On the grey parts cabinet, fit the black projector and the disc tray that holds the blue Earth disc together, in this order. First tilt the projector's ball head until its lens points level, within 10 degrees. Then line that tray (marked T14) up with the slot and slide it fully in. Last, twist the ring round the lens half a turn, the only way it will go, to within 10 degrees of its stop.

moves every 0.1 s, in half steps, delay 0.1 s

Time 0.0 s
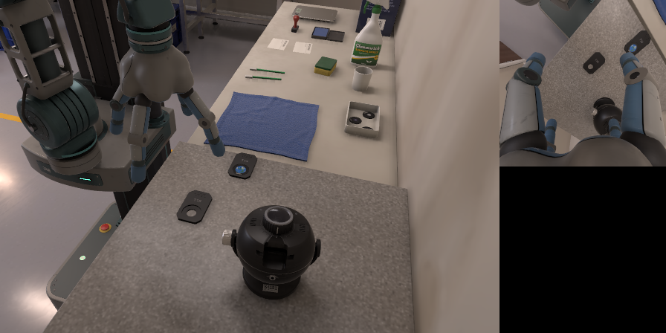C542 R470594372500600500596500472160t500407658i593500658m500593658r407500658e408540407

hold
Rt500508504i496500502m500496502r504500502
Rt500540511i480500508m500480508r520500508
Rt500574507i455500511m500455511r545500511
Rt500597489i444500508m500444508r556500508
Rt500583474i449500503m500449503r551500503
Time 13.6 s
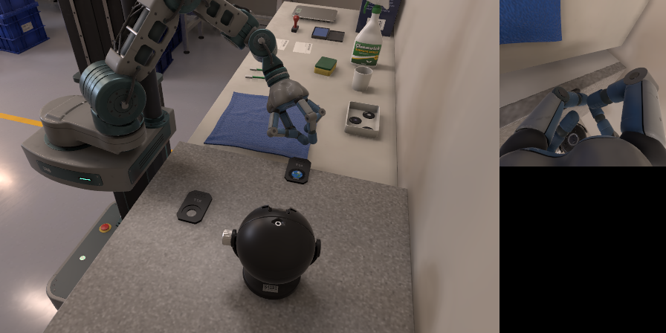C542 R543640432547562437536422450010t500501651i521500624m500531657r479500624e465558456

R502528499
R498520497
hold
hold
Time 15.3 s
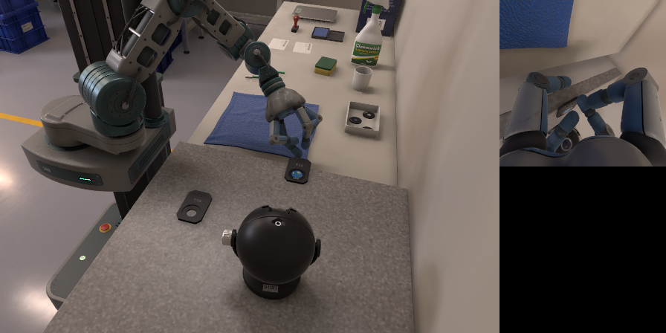C542 R543644431549560437537420453018t500459658i521500624m500496646r479500624e466560457

R497500492
R495500484499498498500
R489502473499496498500
R487502467500496500500
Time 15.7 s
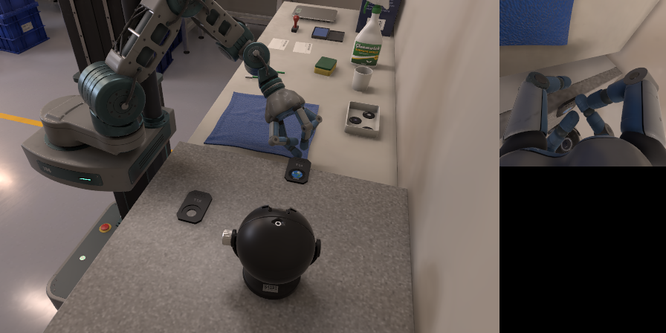C542 R542644430550560437537420453017t500459658i521500624m500495645r479500624e466560456

R489500466
R491500469
R493500478
R495500484
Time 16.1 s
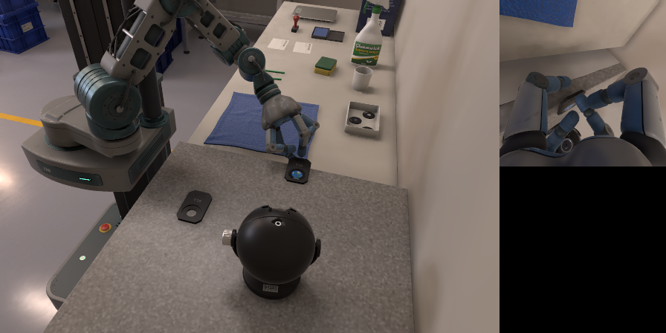C542 R540645423551560438538420454017t500459658i521500624m500495645r479500624e464558451

hold
hold
hold
Rt500512502
Rt500510504
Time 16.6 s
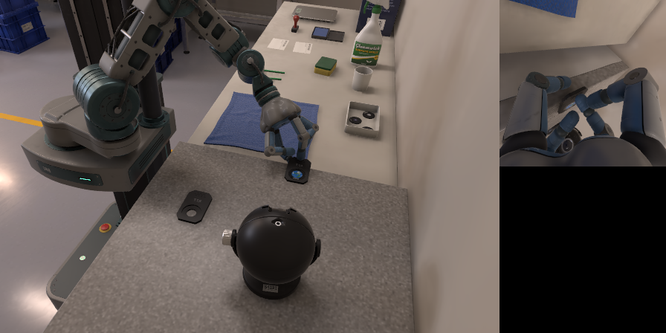C542 R540645421551560438538420454017t500459658i521500624m500495645r479500624e463558449

Rt500510503
Rt500515499
Rt500518497
Rt500519495
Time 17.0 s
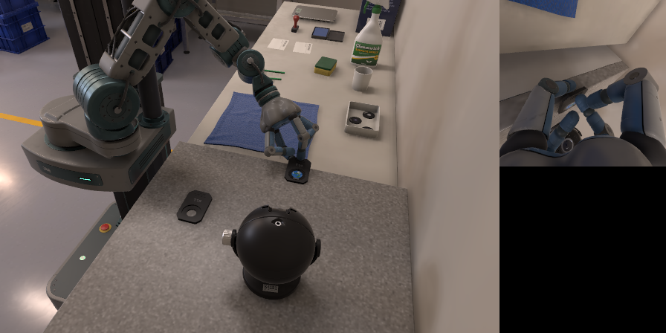C542 R540645421551560438538420454003t500473661i521500624m500495645r479500624e463558449

Rt500519494m500498499
Rt500521492m500495497
Rt500523489m500491495
Rt500527485m500489493
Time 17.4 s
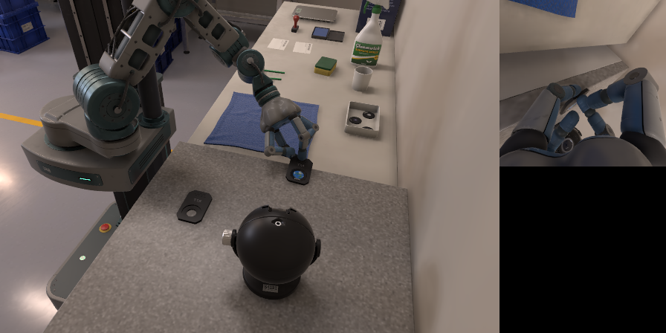C542 R540645421551560438538420454000t500484661i521500624m500499648r479500624e463558449

Rt500528483m500488492
hold
R500498497
R500488497
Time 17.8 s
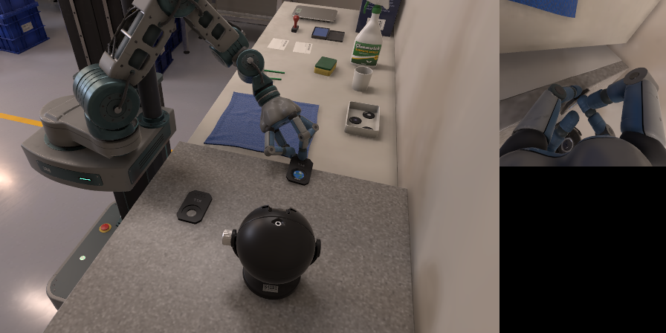C542 R540645421551559438538420454000t500485660i521500624m500500648r479500624e463558450

R499474496
R494458482
R489448466
R488454459
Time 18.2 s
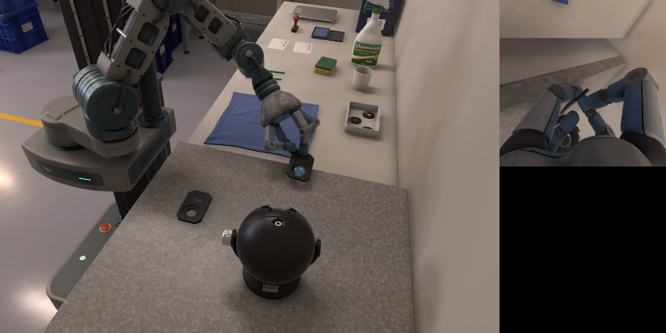C542 R539638418551560438538420454000t500485660i521500624m500500648r479500624e461555447

R491468466
R495484481
hold
hold
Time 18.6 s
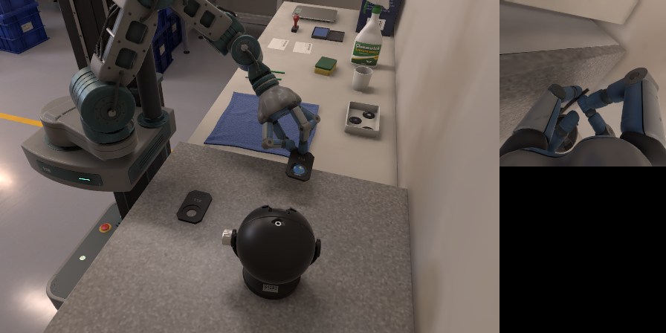C542 R537632412551560438538420454000t500485660i521500624m500500648r479500624e456551440

hold
R492488486510500497500
R485474468521500494500
R474460444534500491500
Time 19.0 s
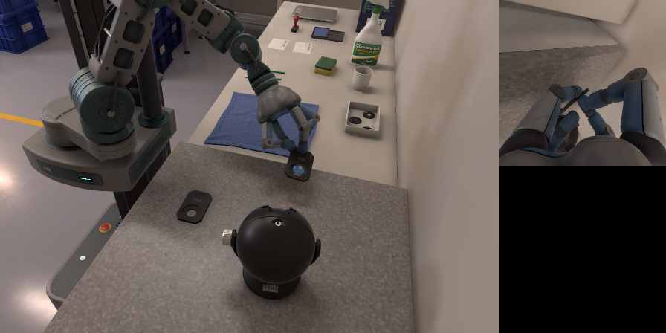C542 R536631411552562441537422450000t500485660i521500624m500500648r479500624e454550438

R467450429544500488500
R464444421550500486500
R464442419550500486500
R466442420550500486500
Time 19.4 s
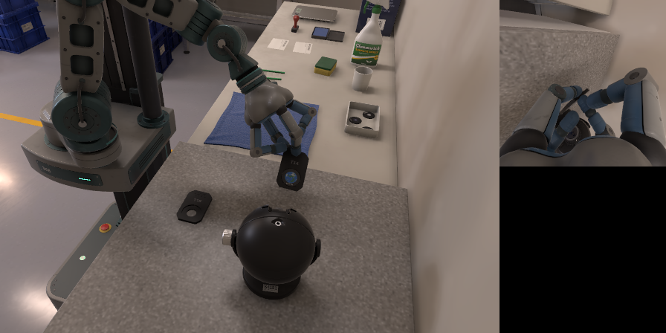C542 R529619394558573465530441425000t500486660i521500624m500500648r479500624e428541413

R464440421550500486500
R464440421552500485500
R466440420552498485500
R464442419552498485500
